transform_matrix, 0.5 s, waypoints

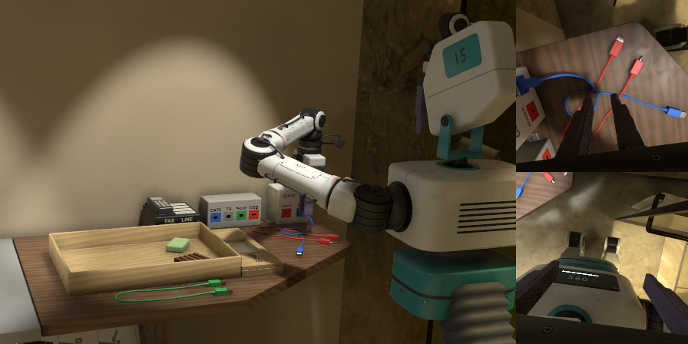R 215 -50 359, 0 0 -100, 0 -100 0, 128. L 483 197 82, 0 0 -100, -100 5 0, 27. Base. Camera -1368 1054 642, 91 -35 -22, -35 -94 4
right matrix: 1.000 -0.002 0.000 0.215 -0.002 -1.000 0.002 -0.050 0.000 -0.002 -1.000 0.359; gripper: 0.128
left matrix: -0.049 -0.999 0.002 0.483 -0.999 0.049 0.002 0.197 -0.002 -0.001 -1.000 0.082; gripper: 0.027
base: 0.000 0.000 0.000

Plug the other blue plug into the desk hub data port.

right matrix: 1.000 -0.001 0.000 0.215 -0.001 -1.000 0.001 -0.050 0.000 -0.001 -1.000 0.359
left matrix: -0.827 -0.563 0.000 0.432 -0.563 0.827 0.004 0.225 -0.002 0.003 -1.000 0.081
